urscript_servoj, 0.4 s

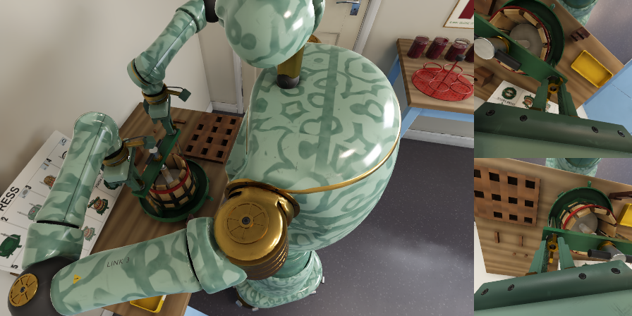R joints 109 29 -105 110 127 -94 82, 418 -98 1069, 0 0 -100, -41 91 0, 19. L joints 87 33 -79 112 128 -122 143, 415 117 1069, 0 -1 -100, -41 91 0, 19. Torso joints 390. Base. Camera 15 359 1628, 22 -56 -80, -96 -29 -6
servoj([1.9001, 0.5059, -1.8388, 1.9117, 2.2147, -1.6329, 1.4296]) # right
rq_move(212) # right
servoj([1.5147, 0.5828, -1.3793, 1.9482, 2.2407, -2.1245, 2.4995]) # left
rq_move(212) # left
set_torso([0.390])
set_base([0.000, 0.000, 0.0000])

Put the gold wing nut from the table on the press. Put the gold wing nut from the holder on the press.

servoj([1.8953, 0.5065, -1.8403, 1.9111, 2.2072, -1.6291, 1.4278]) # right
rq_move(232) # right
servoj([1.5040, 0.5837, -1.3812, 1.9505, 2.2251, -2.1184, 2.4956]) # left
rq_move(232) # left
set_base([0.000, 0.000, -0.0001])
